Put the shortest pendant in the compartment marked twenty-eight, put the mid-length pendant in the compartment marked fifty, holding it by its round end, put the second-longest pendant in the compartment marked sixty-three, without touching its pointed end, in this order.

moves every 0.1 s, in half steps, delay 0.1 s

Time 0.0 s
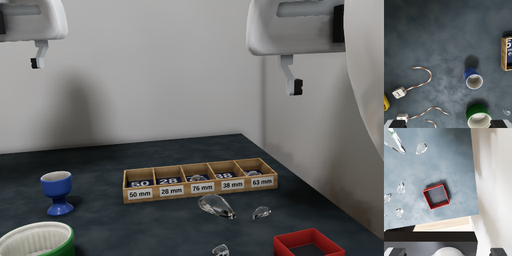C513 R542516357500600500600500498080e539420246 L424508410500600500600500498080e376427303

hold
R498500502
R493500509500504500500 L500500500
R487498522500508502500
R476496537500514502500e511492539
R468498552498520502500e513492557
R458502566498524504500e509492571
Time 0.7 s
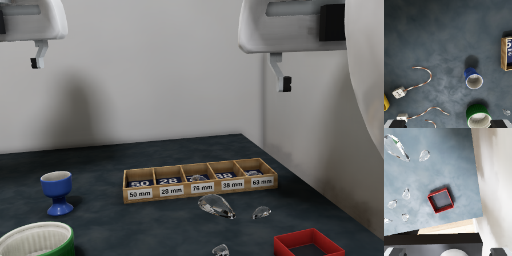C513 R539516362499600500600501492080e540419251 L424508410500600500600500498080e376427303

R447506575498528504500e504496582
R437512582498532504500e499500591
R426520587498534502500e490506600
R416530589498536502500
R408538588500538502500
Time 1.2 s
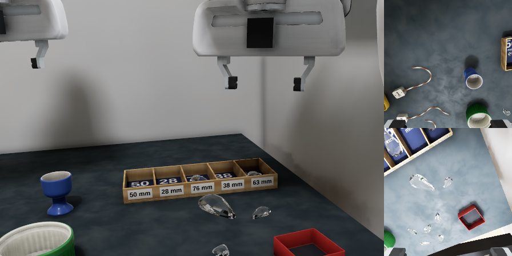C513 R524518382496600498593503464080e540418275 L424508410500600500600500498080e376427303

R403546582500540500500
R400554574500538498500e451540595
R399560567500536498500e442546584
R402560556502534498500e442548571
R409560545504530498500e447548559
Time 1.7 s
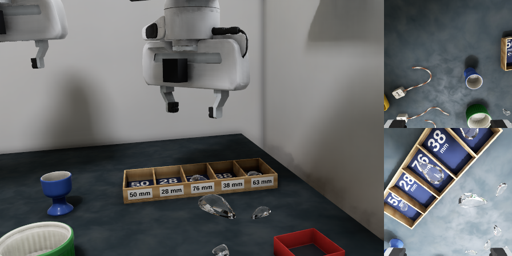C513 R498531404497600497574501433080e529428302 L424508410500600500600500498080e376427303

R415556534504526498500e449546548
R428550525502522498500e454542536
R444540517504516498500
R459530511504512498500
R477516507
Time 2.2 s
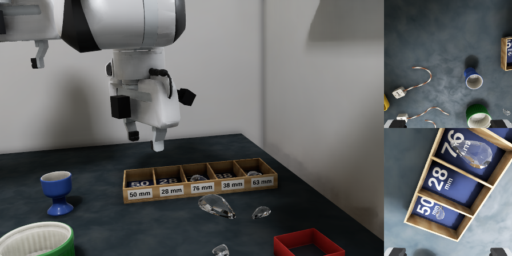C513 R476546413500600499555499416080e514441315 L424508410500600500600500498080e376427303

R492506503
hold
hold
hold
hold
R500500500500502500500
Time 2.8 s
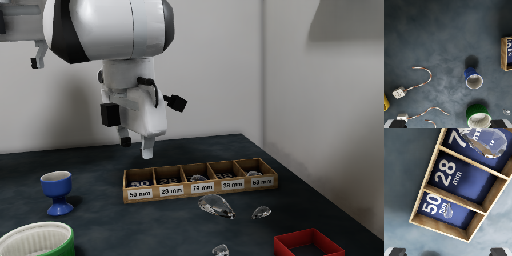C513 R474548413500600500554500416080e513442315 L424508410500600500600500498080e376427303

R500504500500502500460
R500512500500502500460
R500522500500502500460
R500528500500502500500
R500530500500502500460
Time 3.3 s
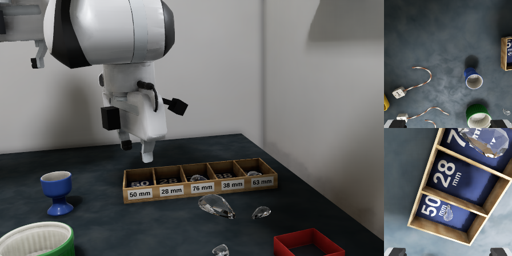C513 R474550413500600500552500415074e513443316 L424508410500600500600500498080e376427303

R500532500500502500471
R500530500
R500526498
R500518500
R500518500
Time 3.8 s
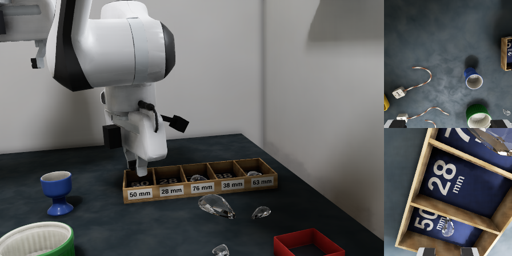C513 R474558413500600500551500414024e511446319 L424508410500600500600500498080e376427303

R500520500
R500522500
R500520500
R502518500
R500516500
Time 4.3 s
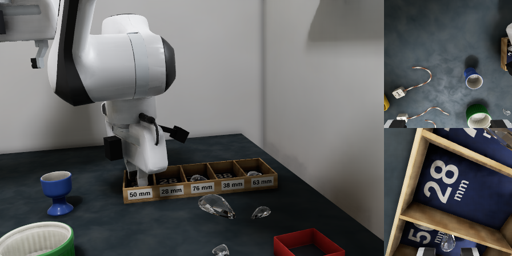C513 R474564413500600500551500414024e510449321 L424508410500600500600500498080e376427303

R500512500
R500508500
hold
hold
R500500498500500500486
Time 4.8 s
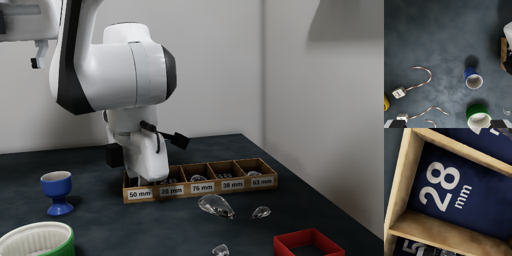C513 R474566413500600500551500414024e510450322 L424508410500600500600500498080e376427303

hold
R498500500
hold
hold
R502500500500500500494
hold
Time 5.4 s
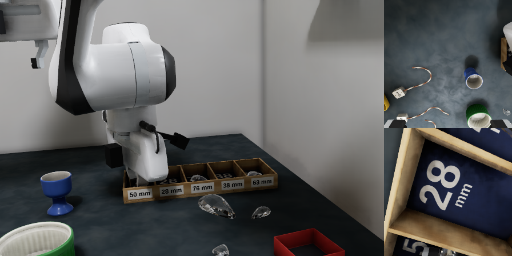C513 R473566413500600500551500414015e510450322 L424508410500600500600500498080e376427303

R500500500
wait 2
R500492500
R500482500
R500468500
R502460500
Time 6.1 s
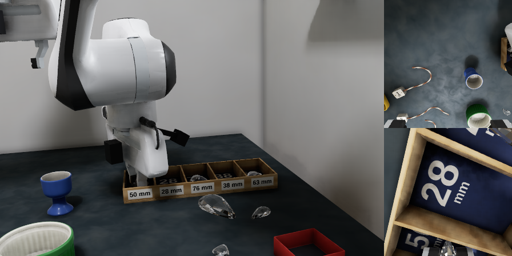C513 R474564413500600500551500414014e510449321 L424508410500600500600500498080e376427303

R517460504500500500504
R535466508
R556480511
R562492513
R550508510500500500492
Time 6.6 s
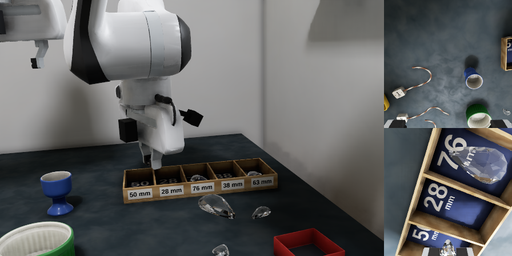C513 R482555415500600500551500414015e514444318 L424508410500600500600500498080e376427303

R527514507
R510514501
R504512500
R500508500
hold
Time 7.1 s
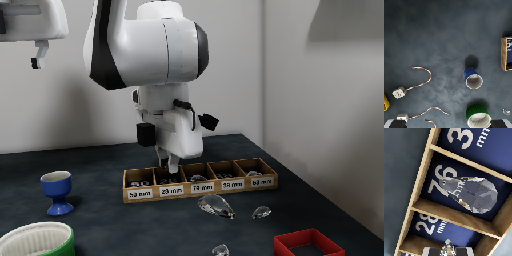C513 R488559416500600500551500414014e516444319 L424508410500600500600500498080e376427303

hold
R500500500
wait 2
R500512500
R500524500
R500530500
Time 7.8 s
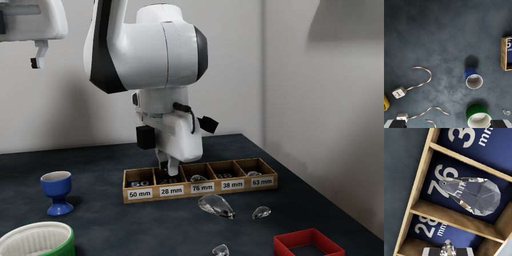C513 R488560416500600500551500414014e516445320 L424508410500600500600500498080e376427303

R500524500
R500520500
R500516500500500500510
R500508500500500500508
hold
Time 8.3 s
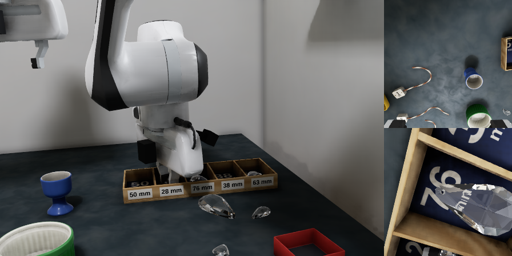C513 R488566416500600500551500414014e515448322 L424508410500600500600500498080e376427303

hold
hold
hold
hold
hold
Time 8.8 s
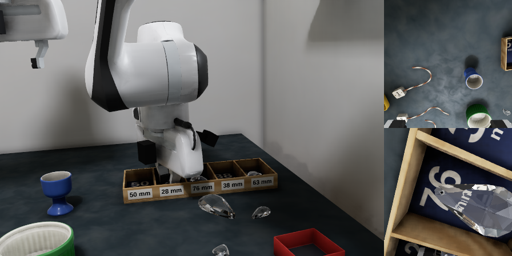C513 R488566416500600500551500414022e515448323 L424508410500600500600500498080e376427303

R500484500
R500470500500500500491
R500456502
R504456502500496500500
R529456503500478500500
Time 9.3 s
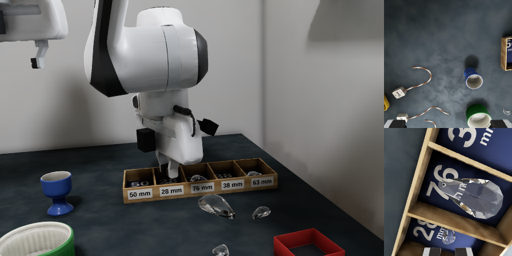C513 R488559416500600500551500414013e516446320 L424508410500600500600500498080e376427303

R559462507498456500500
R586478510498440500500
R596492511500432500500
R598500510500428500500
R598500512500428500500
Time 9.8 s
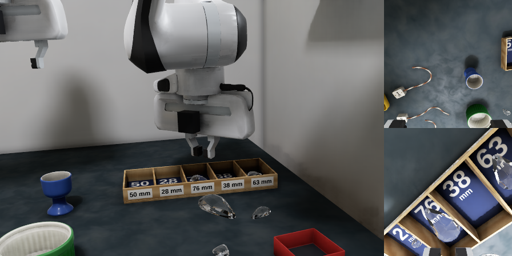C513 R507553418500600500586500450013e525440319 L424508410500600500600500498080e376427303

R596500513500430500500
R588502510500436500500
R561514507500456500500
R531524502500478500500
R510522501
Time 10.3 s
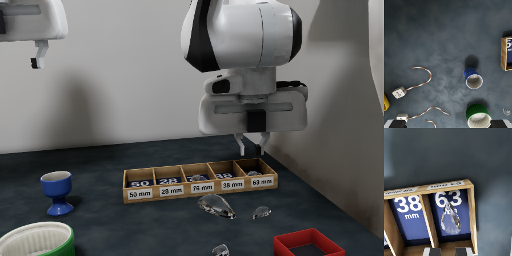C513 R528555421500600500600500503013e536440321 L424508410500600500600500498080e376427303

R504514502500500500500 L500500500
hold
R500504500
hold
hold
hold
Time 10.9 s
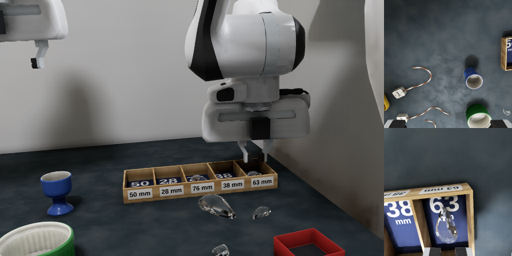C513 R529558421500600500600500504013e537442322 L424508410500600500600500498080e376427303

R500512498500502500500
R500522498
R500528498500502500500
R500522500
R500516500
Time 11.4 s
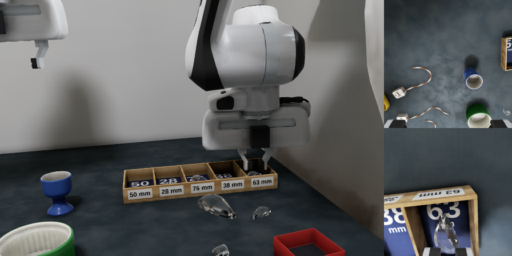C513 R529562421500600500600500503013e537443324 L424508410500600500600500498080e376427303

R500508500500504500500
R500504500500522500500
R500504500500542500500
R500502500500552500500
R498502500500554500500
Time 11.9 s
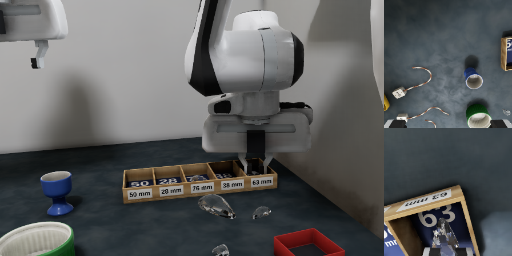C513 R529563421500600500598500481013e535444325 L424508410500600500600500498080e376427303

R498502500500552500500
R500502500500552500500
R500502500500552500500
R500502500498552498500
R500502500498552500500
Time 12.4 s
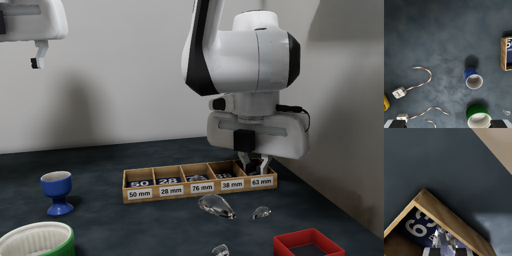C513 R529563421500600500576500435013e532444324 L424508410500600500600500498080e376427303

R500502500500548500500
R500498500500528500500
R498492500500508500520
R500486500500496500500
R500484500500488500500
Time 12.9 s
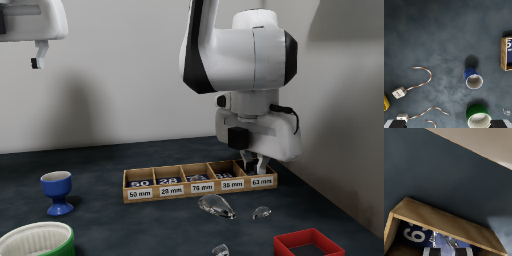C513 R529562421500600500555500417013e529445324 L424508410500600500600500498080e376427303

R500488502500486500500
R502488502500490500500
R500488500500494500500
R498492500
R498496500
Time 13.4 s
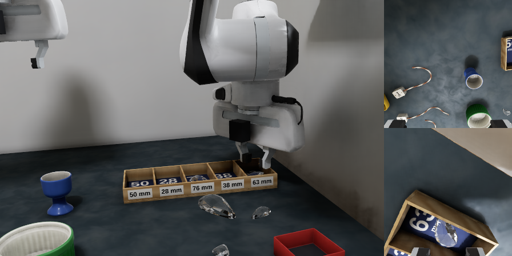C513 R529559421500600500563500422034e530443322 L424508410500600500600500498080e376427303

hold
R500498500
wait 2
R500506502500502500500
R498514504500504500500
R498520502
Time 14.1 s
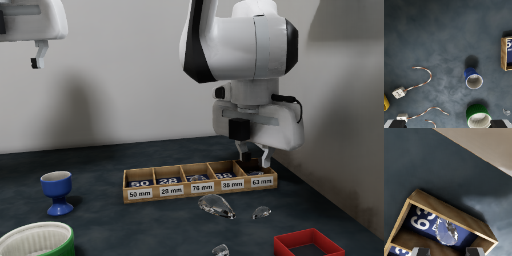C513 R529559421500600500562500422034e530443322 L424508410500600500600500498080e376427303

R500522502
R500522500
R500522500
R500516500
R500512500
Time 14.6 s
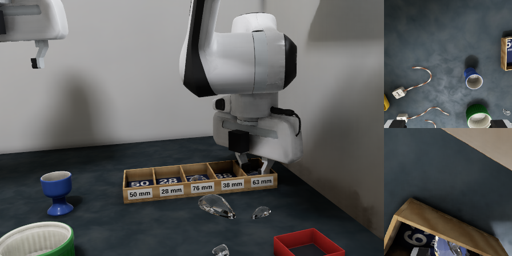C513 R529565421500600500561500421034e530446325 L424508410500600500600500498080e376427303

R500508500
hold
hold
R500500500500500500488
hold
hold
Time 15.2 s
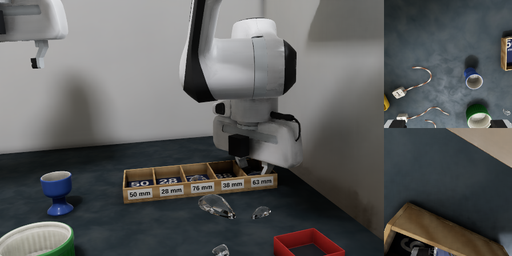C513 R529566422500600500561500421034e530447326 L424508410500600500600500498080e376427303

hold
hold
hold
R500500500500500500492
hold
hold
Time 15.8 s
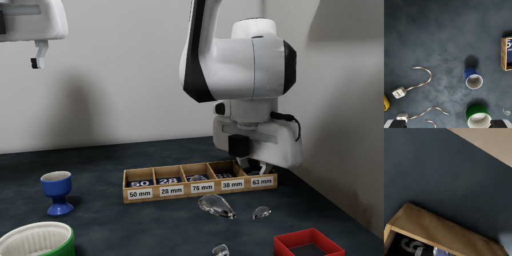C513 R529567422500600500561500421026e530447326 L424508410500600500600500498080e376427303

R500488500
R500474500
R500456500
R494448499500502500500
R465452496500504500500
R434466490500506498500
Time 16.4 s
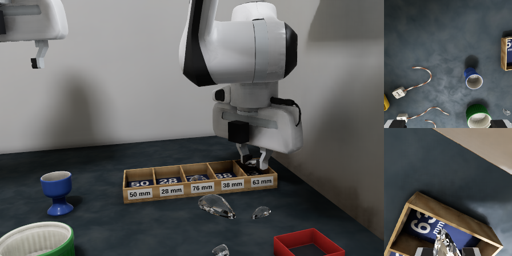C513 R529558421500600500561500420026e530443322 L424508410500600500600500498080e376427303

R408484487500508498500
R398494486500512500500 L500500500
R394500487500512500500
R392500487500510500500
R391500485500510500500
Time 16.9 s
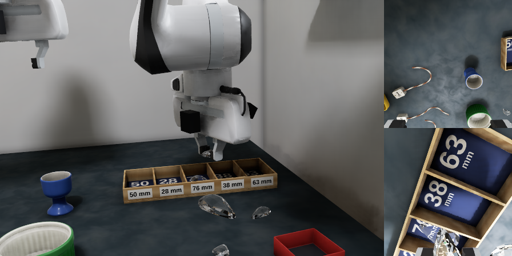C513 R505554418500600500553500415026e522441318 L424508410500600500600500498080e376427303

R393502485500510500500
R396500486500508502500
R406504487500508502500
R439516491500506500500
R473528497
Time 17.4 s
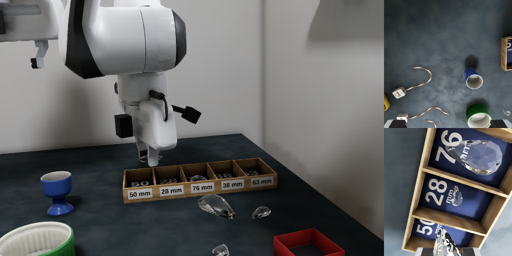C513 R477554414500600500544500410026e512444317 L424508410500600500600500498080e376427303

R494526501
R498514500
R500504500
hold
R502502500500502500500
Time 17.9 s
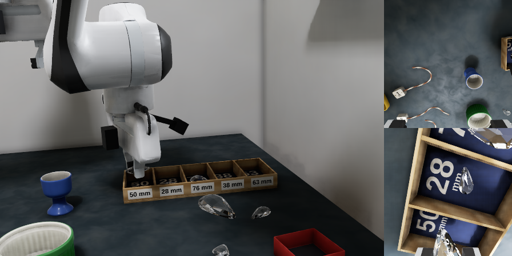C513 R473559414500600500544500410026e510447319 L424508410500600500600500498080e376427303

hold
hold
hold
R500502500
R500506500
R500512500
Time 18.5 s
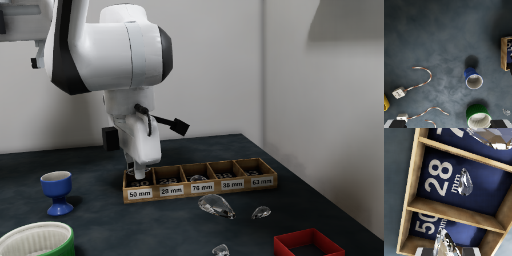C513 R473559414500600500543500410026e510447319 L424508410500600500600500498080e376427303

R500514500
R500514500
R500514500
R500516500
R500518500
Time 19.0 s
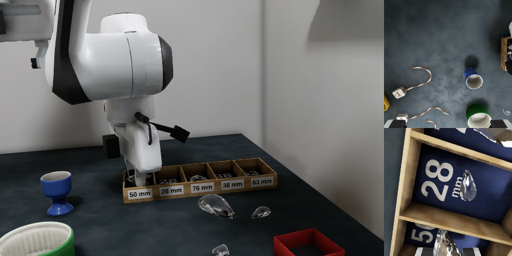C513 R473563414500600500543500410026e509449320 L424508410500600500600500498080e376427303

R500516500
R500512500500500500510
R500508500500500500505
hold
hold
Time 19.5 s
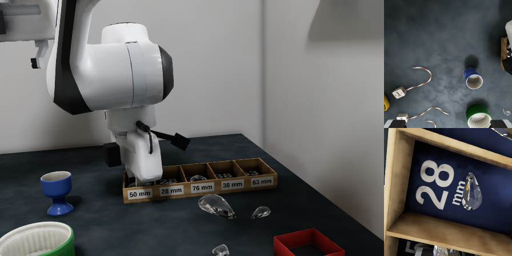C513 R473567414500600500543500410034e508451321 L424508410500600500600500498080e376427303

hold
hold
hold
hold
hold
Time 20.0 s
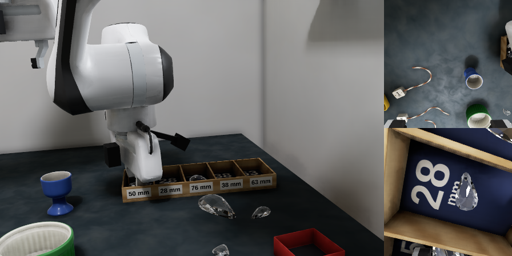C513 R473566414500600500543500410031e508451321 L424508410500600500600500498080e376427303

hold
R500486500
R500470500500500500482
R500460500
R504460500500496500500
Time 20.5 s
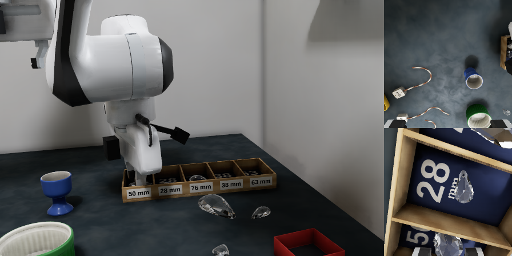C513 R473562414500600500543500410031e509449320 L424508410500600500600500498080e376427303

R520458502500480500500
R539460505500460500500
R555476505500444500500
R563492505498436500500
R567500506498434500500
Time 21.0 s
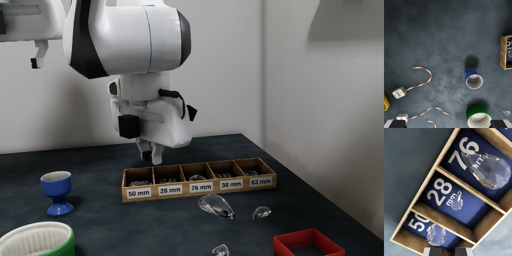C513 R482553414500600500571500430013e515443317 L424508410500600500600500498080e376427303

R567500508500432500500
R565500506500432500500
R563500506500436500500
R547512502500454500500
R526520501500476500500
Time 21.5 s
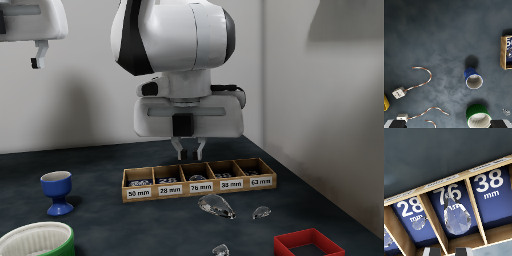C513 R501554416500600500599500488013e526440319 L424508410500600500600500498080e376427303

R508520499500490500500
R504514502
hold
R500504500
hold
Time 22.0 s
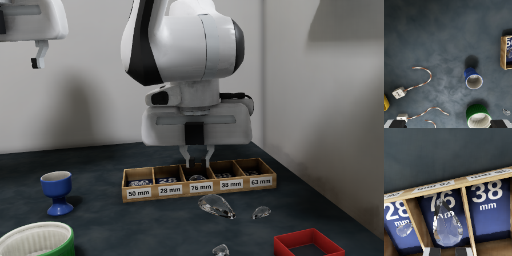C513 R502557416500600500600500492013e527442320 L424508410500600500600500498080e376427303

hold
hold
R498510502500504500500
R497520504500506500500
R496522502
R500516500500502500500
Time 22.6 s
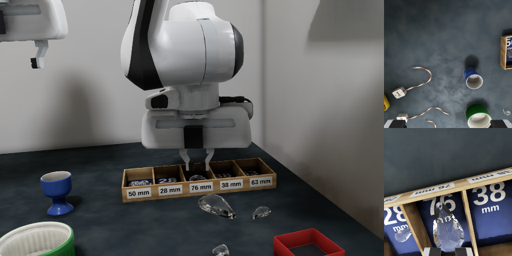C513 R501560417500600500599500489013e526443322 L424508410500600500600500498080e376427303

R500512500
R500510500500504500500
R500504500500522500500
R500504500500542500500
R500504500500552500500
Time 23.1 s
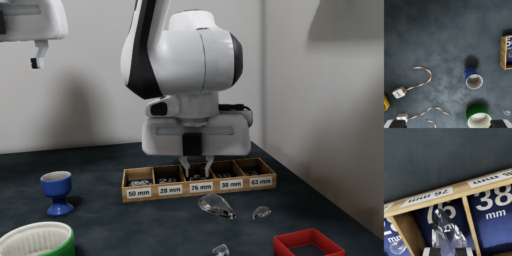C513 R501562417500600500597500477013e524444322 L424508410500600500600500498080e376427303

R500504500500554500500
R500504498500554500500
R500504498498554500500
R500504498498554500500
R500502500500550500500
